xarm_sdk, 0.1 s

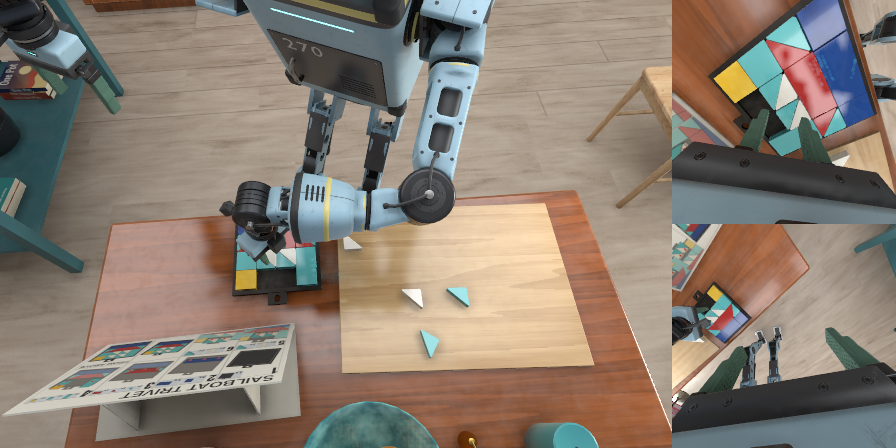R 461 -294 408, 0 0 -100, 0 -100 0, 110. L 489 31 75, 1 1 -100, -96 30 -1, 42. Camera 748 328 918, -40 -20 -89, -41 91 -2
right.set_servo_cartesian([461.2, -293.9, 407.7, -179.9, 0.0, 0.0])
right.set_gripper_position(850)
left.set_servo_cartesian([488.6, 31.5, 75.4, -179.6, 0.7, -107.2])
left.set_gripper_position(328)

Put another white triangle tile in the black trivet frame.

right.set_servo_cartesian([461.1, -293.6, 407.8, -179.9, 0.0, 0.0])
left.set_servo_cartesian([459.0, 72.2, 80.5, -180.1, 0.5, -107.2])
